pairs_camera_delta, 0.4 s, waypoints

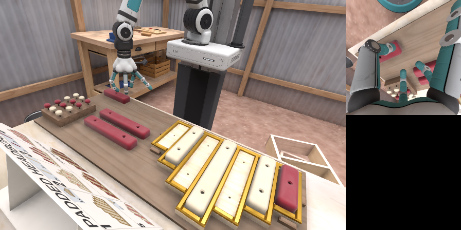R -225 -131 855, -8 84 53, -39 46 -80, 65, tips 0 -41 147, 113 -37 129, 24 33 146, -24 33 146, -113 -36 129. Base. Camera 474, 9 -84 -54

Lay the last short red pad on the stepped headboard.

position x=-68 y=-19 z=+50 rotation rx=-0.4 ry=+7.4 rz=+5.3 grip=+1 thumb thumb_x=+0 thumb_y=-1 thumb_z=+0 index index_x=-1 index_y=+0 index_z=+1 middle middle_x=+0 middle_y=-1 middle_z=+0 ring ring_x=+0 ring_y=+0 ring_z=+0 little little_x=+0 little_y=+0 little_z=+0 | base forward=+0 left=+0 turn_left=+0.0
